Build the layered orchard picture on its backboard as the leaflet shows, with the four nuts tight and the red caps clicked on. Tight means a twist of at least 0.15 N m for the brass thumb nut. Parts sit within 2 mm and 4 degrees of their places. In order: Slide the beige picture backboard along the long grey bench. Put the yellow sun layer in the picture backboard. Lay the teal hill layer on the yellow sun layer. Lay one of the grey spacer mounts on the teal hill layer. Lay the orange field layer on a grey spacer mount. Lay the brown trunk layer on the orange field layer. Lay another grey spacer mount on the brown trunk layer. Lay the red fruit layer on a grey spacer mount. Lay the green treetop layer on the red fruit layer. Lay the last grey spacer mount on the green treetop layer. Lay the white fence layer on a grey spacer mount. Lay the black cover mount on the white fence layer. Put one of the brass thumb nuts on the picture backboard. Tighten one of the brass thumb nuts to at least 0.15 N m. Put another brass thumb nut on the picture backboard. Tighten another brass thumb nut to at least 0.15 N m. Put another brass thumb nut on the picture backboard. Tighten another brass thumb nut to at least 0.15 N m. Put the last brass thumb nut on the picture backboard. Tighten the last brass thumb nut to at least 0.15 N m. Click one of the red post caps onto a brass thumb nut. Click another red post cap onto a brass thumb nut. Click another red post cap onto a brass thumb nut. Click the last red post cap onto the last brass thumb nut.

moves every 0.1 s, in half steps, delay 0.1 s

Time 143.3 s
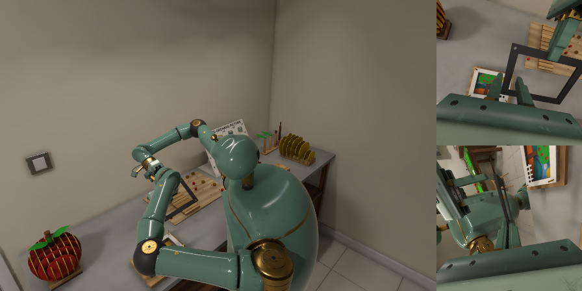C527 R438671493560554441467584543003e471620545 L433674469467584542573494568028e452642375

L491522512
L492518509
L495514505
L499506504
hold
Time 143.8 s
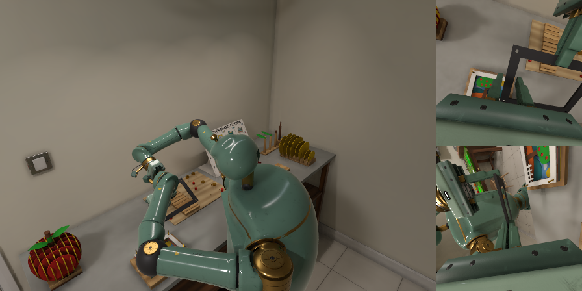C527 R438671493560554441467584543003e471620545 L430680471467584542573494568028e452645377

hold
L500498498500498502472
hold
L502500500500500500500
hold
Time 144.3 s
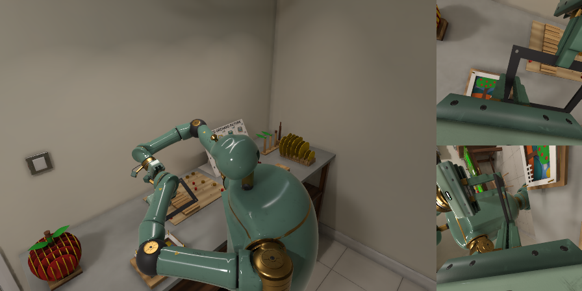C527 R438671493560554441467584542003e471620545 L430680472466584542572495569017e452645377

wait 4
R502498500500500500516
hold
hold
hold
R498498502
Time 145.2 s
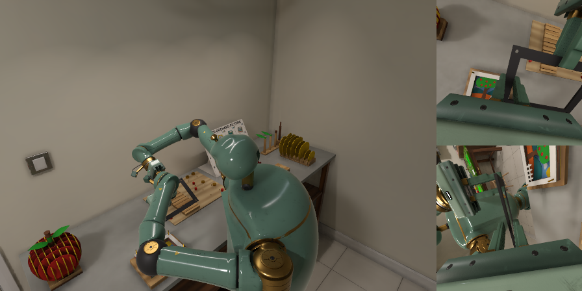C527 R438671493561554441467584543019e471619545 L430680472466584542572495569017e452645377

R487486514
R475476530502500502500 L499500496
R473482552508500510500 L492514480493500494500
R482494568515498517500 L483532464484500487500
R496508569520498521500 L478546448477500481500
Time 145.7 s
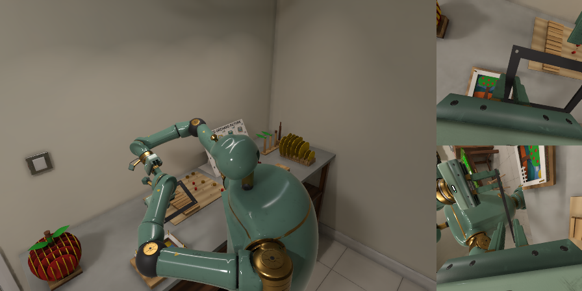C527 R433667502557559443463581546019e470618543 L429682469469587539572495569017e452645376

R506520567524498523500 L474554437474500480500
R511526566525498526500 L471556435472500480500
R511526566525498528500 L471558435472500478500
R508524567525496526500 L473556435472500478500
R508524567527496526500 L475558435474500480500
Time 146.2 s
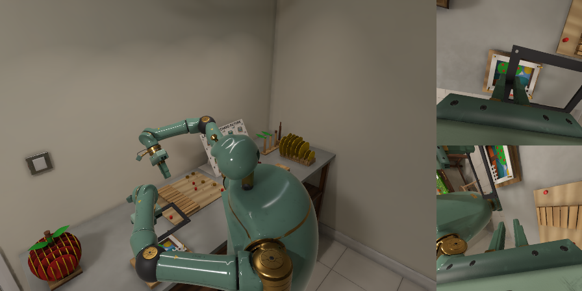C527 R434673520541581459445558560019e481618550 L421698452488598516572498570017e451648374

R511524566527498526500e555528532 L479568446477500483500
R511522566525498526500 L483572462482500488500
R508522567525498526500 L492558480
R508522567525498526500 L497538493498500500500
R509520565525496526500 L500518498
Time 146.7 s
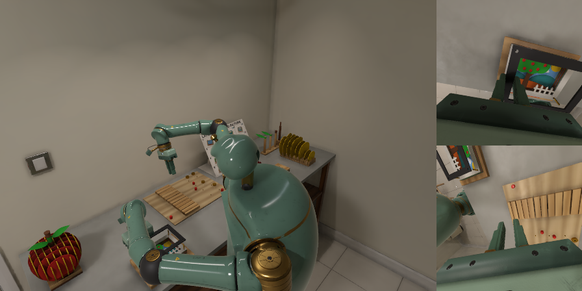C527 R436680541517597483433524570019e499627559 L416716441500600500572500570017e452657378

R507520563525496526500 L502506500
R507516555522498521500
R505512542517500516500
R503506523511500508500
hold
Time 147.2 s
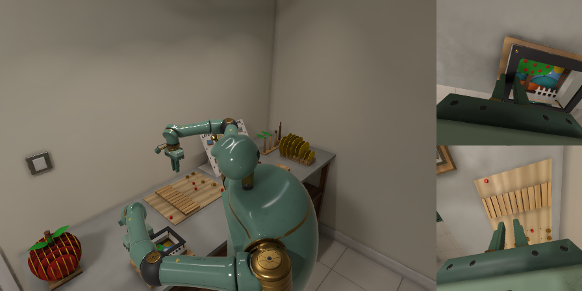C527 R437684553500600499430501571019e509625560 L417716441500600500572500570017e453657378

hold
hold
L502504500
L500508500
L500510498
L502508498
